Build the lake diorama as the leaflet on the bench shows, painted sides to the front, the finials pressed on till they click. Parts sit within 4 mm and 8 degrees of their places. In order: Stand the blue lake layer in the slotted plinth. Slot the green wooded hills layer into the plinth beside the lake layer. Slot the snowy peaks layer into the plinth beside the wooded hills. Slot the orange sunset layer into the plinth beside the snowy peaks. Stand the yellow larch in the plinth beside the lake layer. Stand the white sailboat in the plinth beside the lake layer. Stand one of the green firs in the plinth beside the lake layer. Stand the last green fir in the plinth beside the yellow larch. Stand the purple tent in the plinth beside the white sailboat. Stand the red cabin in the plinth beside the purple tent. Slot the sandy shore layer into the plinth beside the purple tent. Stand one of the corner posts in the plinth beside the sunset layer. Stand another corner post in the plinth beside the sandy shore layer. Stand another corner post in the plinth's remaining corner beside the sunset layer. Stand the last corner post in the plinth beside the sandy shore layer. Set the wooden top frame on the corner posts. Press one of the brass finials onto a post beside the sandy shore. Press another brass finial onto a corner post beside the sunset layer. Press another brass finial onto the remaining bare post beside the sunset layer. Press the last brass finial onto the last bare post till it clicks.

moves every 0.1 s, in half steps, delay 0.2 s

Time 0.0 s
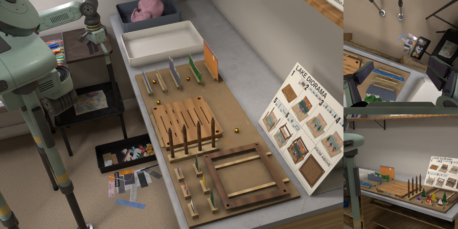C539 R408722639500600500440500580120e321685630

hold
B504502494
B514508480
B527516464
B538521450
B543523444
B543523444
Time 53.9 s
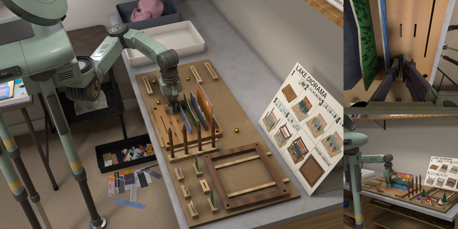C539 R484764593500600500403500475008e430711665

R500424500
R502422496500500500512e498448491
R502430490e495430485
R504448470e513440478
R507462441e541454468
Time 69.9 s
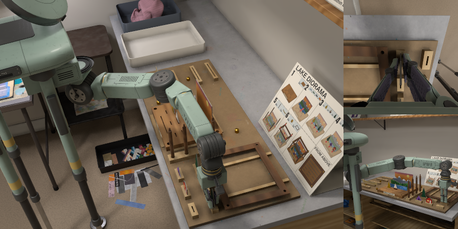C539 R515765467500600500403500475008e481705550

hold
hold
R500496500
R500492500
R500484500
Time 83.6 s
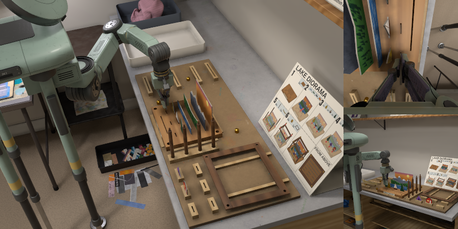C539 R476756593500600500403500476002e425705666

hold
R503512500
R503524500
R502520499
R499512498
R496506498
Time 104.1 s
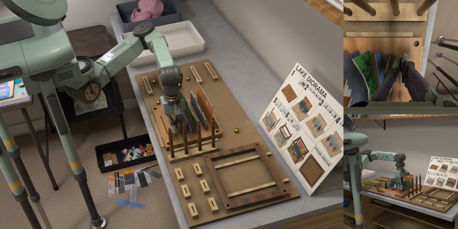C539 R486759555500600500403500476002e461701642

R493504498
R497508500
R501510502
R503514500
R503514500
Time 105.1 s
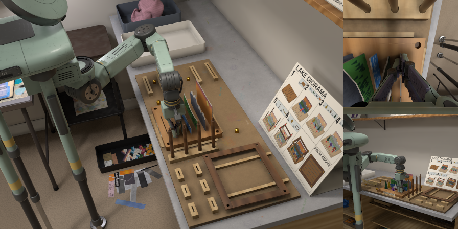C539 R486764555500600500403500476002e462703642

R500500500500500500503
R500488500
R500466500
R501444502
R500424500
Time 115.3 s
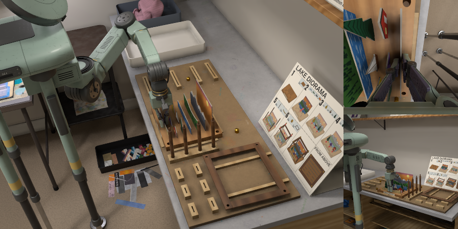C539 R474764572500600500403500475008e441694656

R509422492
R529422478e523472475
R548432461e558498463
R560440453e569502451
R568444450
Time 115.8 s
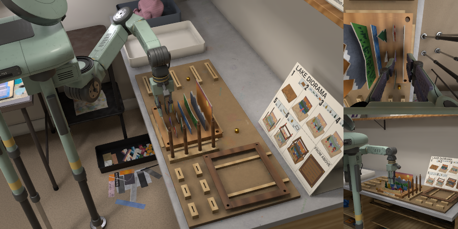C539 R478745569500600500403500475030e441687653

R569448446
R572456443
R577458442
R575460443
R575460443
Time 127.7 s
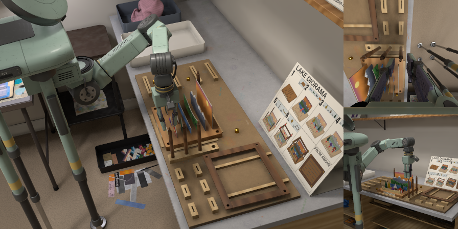C539 R482727525500600501403500475030e472679613

hold
hold
R502518499
R502540499
R500560500
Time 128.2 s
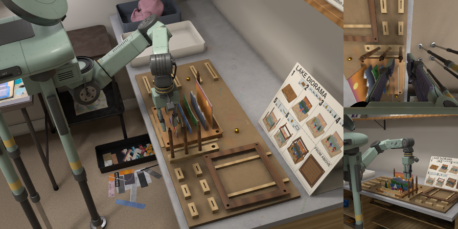C539 R482727525500600500403500475030e472680614

R501570502
R501566502
R500556500
R499540498
R499524498
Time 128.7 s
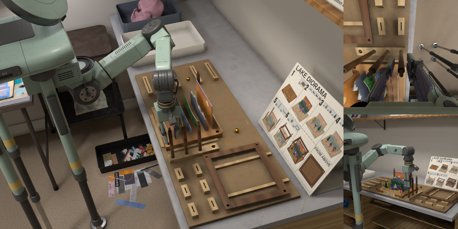C539 R483744525500600500403500475030e474686615

R498512501
hold
hold
R500500500500500500470
hold
hold
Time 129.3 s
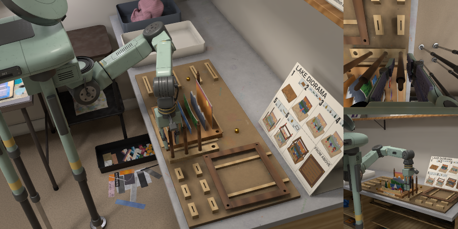C539 R482749525500600500403500475030e475689615

hold
hold
hold
hold
hold
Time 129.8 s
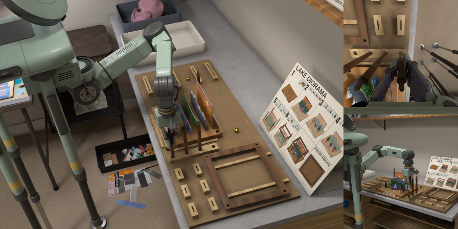C539 R482749525500600500403500475012e475689615

R502498499
R502494499
R500488500
R500480500
R500476500
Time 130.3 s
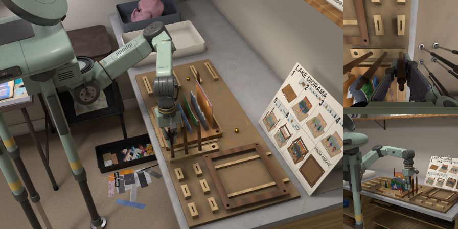C539 R482749525500600500403500475011e475689615

R500484500
hold
hold
R500478500
R500458506
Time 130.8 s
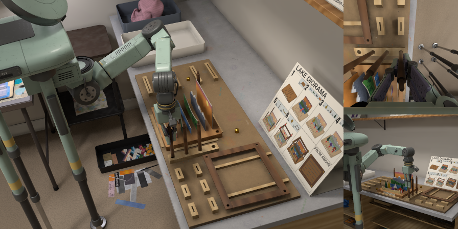C539 R482744525500600500403500475011e474687615

R494456524
R488462544
R483466570
R481470588501500502500
R479478595
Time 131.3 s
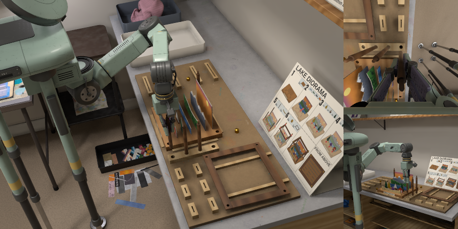C539 R481735530500600500403500475011e470684620

R477488599
R475496600
R477502599e439540576
R477506602e428538575
R475506600e404514572
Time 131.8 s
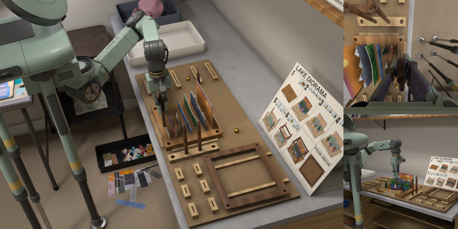C539 R475730556500600499403500475011e455687643

R474504602e385494565
R475504600501500502500e381498555
R477506596e385502544
R479510589e391506533
R483522570e415508521
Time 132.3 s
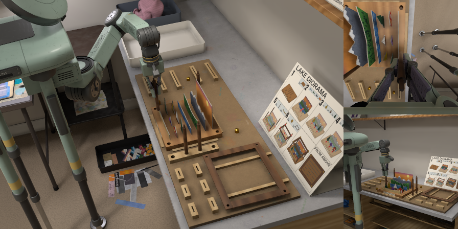C539 R468731584500600499403500475011e427692662

R489536549e433498511
R495534522e463492503
R498524507e489504502
R500514500e498504501
hold
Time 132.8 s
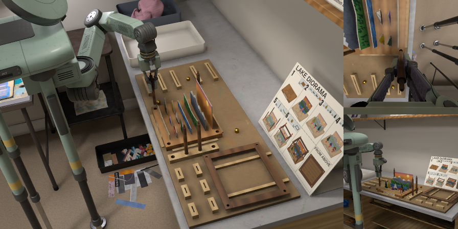C539 R464738600499600500403499475011e406693667

R500500500
hold
R500502500
R500514500
R498524501
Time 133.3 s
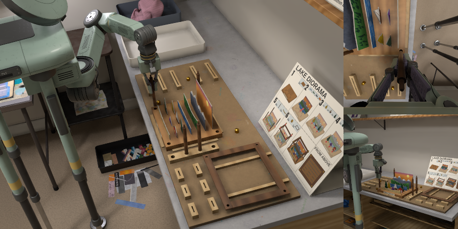C539 R464740600500600500403500475011e406693667

R498522501
R500516500
R499514498
R499516498
R500516500
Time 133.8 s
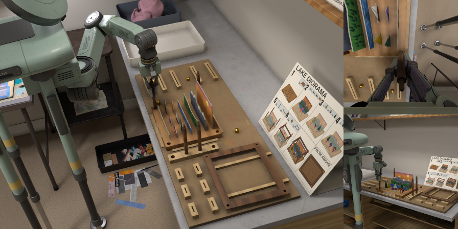C539 R464745600499600500403499475011e405696668

R500514500
R500508500
hold
hold
R500502500500500500513
hold
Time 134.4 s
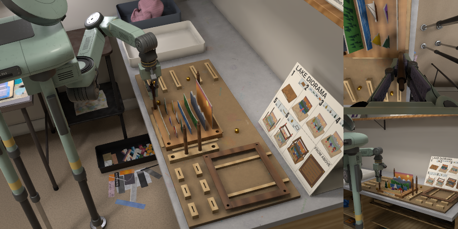C539 R464748600500600500403500475011e406697668

hold
hold
hold
hold
R500488500
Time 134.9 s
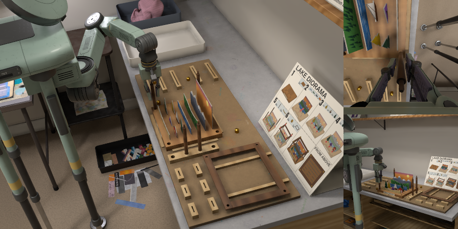C539 R464748600500600500403500475024e406697668

R500466500
R500442500
R501424502
R500416500
R500420497
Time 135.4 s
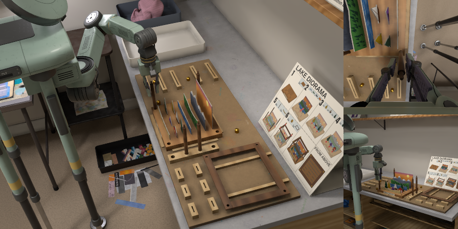C539 R464741600500600500403500475024e405694667

R508436488500500503506
R519462473
R533484453500500500500
R546494428
R554498416e598472458
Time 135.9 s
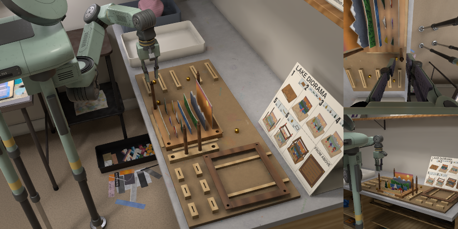C539 R466723598499600500403499475030e409685663

R559498409e611486452
R559498412e613500447
R558498411e608506441
R559498409e599502434
R561498408e597514429
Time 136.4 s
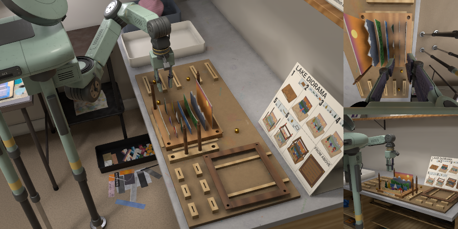C539 R481721575499600500403499475030e436678651

R561498408e589512423
R561500408e571500417
R559498409500500497500e559492415
R556498412
R550506423
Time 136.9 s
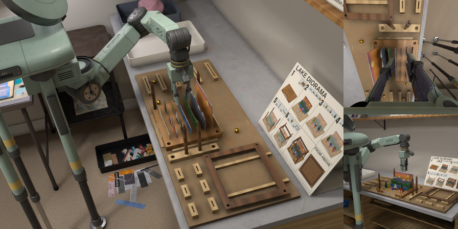C539 R497721550498600500403498475030e461679630

R538522443
R524530469
R511530488
R503522497
R500510500
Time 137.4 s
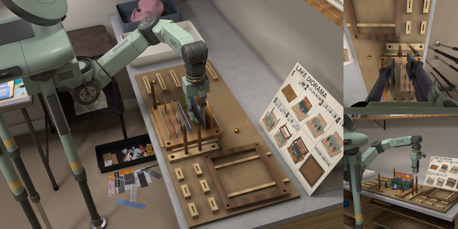C539 R509724532499600501403499475030e472680613

hold
hold
R500518500499500498500
R500540500
R501560502
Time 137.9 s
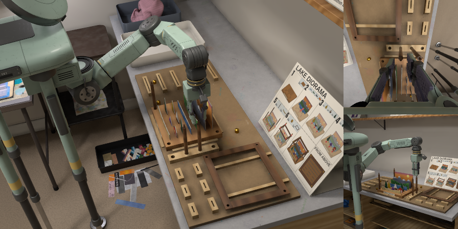C539 R509727532500600500403500475030e473681613

R500572500
R500568500
R500554500
R500538500
R500526500
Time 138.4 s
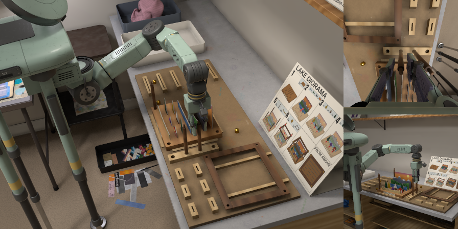C539 R509743532500600500403500475030e475688615

R500512500
R500504500
hold
R500500500500502500470
hold
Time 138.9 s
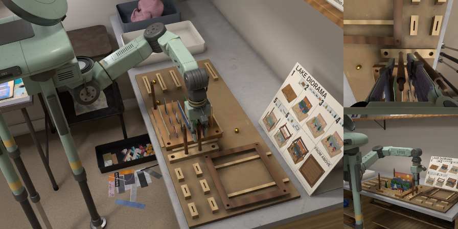C539 R509749532500600500403500475030e475691616

hold
hold
hold
hold
hold
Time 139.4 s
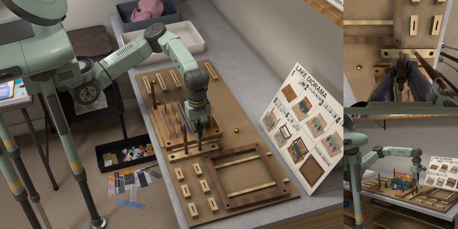C539 R509749532500600500403500476012e475691616

hold
R500498500
R500494500
R500488500
R500480500
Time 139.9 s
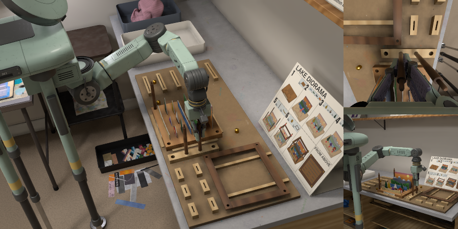C539 R509749532500600500403500476011e475691616

R500476500
R500484500
R500494500
hold
hold
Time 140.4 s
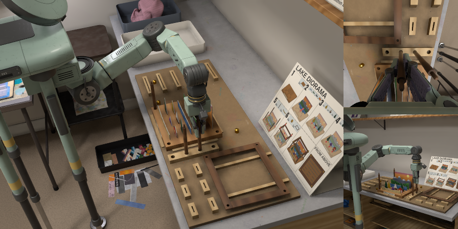C539 R509744532500600500403500476011e475689616

R501480502
R504462505500496500500
R513466515500484500500
R523480527500472500500
R530488535500466500500
R530492538500464500500
